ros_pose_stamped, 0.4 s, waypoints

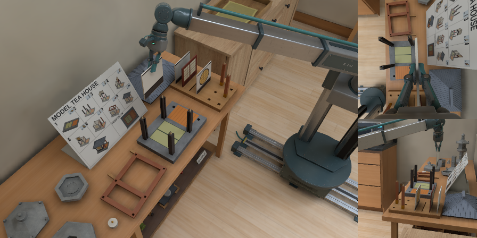R 654 -801 346, 44 0 -90, 1 -100 0, 4. Base. Camera 1373 -176 1182, -52 -35 -78, -56 83 0
pose: {position: {x: 0.6539, y: -0.8011, z: 0.3462}, orientation: {x: -0.975, y: -0.003, z: -0.224, w: 0.000}}
gripper: {position: 0.0039}
base: {forward: 0.0000, left: 0.0000, turn_left: 0.000}

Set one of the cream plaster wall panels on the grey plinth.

pose: {position: {x: 0.7159, y: -0.7641, z: 0.3528}, orientation: {x: -0.974, y: -0.004, z: -0.226, w: 0.000}}
gripper: {position: 0.0005}
